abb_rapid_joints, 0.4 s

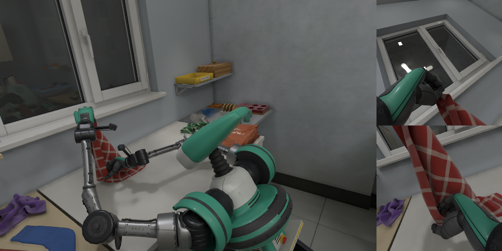R joints 128 9 -90 82 39 -61 135, 736 162 869, 43 69 -58, 88 -47 8, 31, tips 15 24 124, 21 69 125, 4 70 125, -12 70 122, -27 72 110. L joints 122 43 -49 81 76 -35 6, 764 153 1146, 75 -46 -48, -40 26 -88, 0, tips 14 -50 120, 22 -53 125, 4 -53 124, -13 -50 122, -28 -52 109. Torso joints 23. Base. Camera -220 649 1442, 60 -72 -35, -79 -61 -9
T_ROB_R: MoveAbsJ [127.7,8.8,-89.9,81.5,38.8,-60.6,134.6], vmax, fine, tool0;
T_ROB_R: g_MoveTo 30.9;
T_ROB_R: Set_thumb [14.9,23.6,124.3];
T_ROB_R: Set_index [20.9,69.3,125.4];
T_ROB_R: Set_middle [4.1,69.7,125.2];
T_ROB_R: Set_ring [-12.3,70.5,121.7];
T_ROB_R: Set_little [-27.4,72.3,109.5];
T_ROB_L: MoveAbsJ [121.6,42.6,-48.8,80.6,75.7,-34.8,5.7], vmax, fine, tool0;
T_ROB_L: g_MoveTo 0.0;
T_ROB_L: Set_thumb [13.8,-50.1,120.2];
T_ROB_L: Set_index [21.5,-53.4,124.9];
T_ROB_L: Set_middle [4.2,-53.2,123.6];
T_ROB_L: Set_ring [-12.7,-50.2,121.6];
T_ROB_L: Set_little [-27.9,-51.5,109.5];
Set_torso [22.9];
Set_base [0.0,0.0,0.0];

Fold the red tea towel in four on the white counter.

T_ROB_R: MoveAbsJ [127.6,8.5,-90.0,81.3,38.6,-60.5,134.7], vmax, fine, tool0;
T_ROB_R: g_MoveTo 29.9;
T_ROB_R: Set_thumb [14.9,24.6,124.3];
T_ROB_R: Set_index [20.9,68.1,125.4];
T_ROB_R: Set_middle [4.1,69.9,125.3];
T_ROB_R: Set_ring [-12.3,65.5,121.7];
T_ROB_R: Set_little [-27.4,67.3,109.5];
T_ROB_L: Set_thumb [18.1,-67.1,111.1];
T_ROB_L: Set_index [20.3,-40.0,118.7];
T_ROB_L: Set_middle [4.7,-48.4,121.5];
T_ROB_L: Set_ring [-12.6,-50.9,121.1];
Set_base [0.0,0.1,0.0];
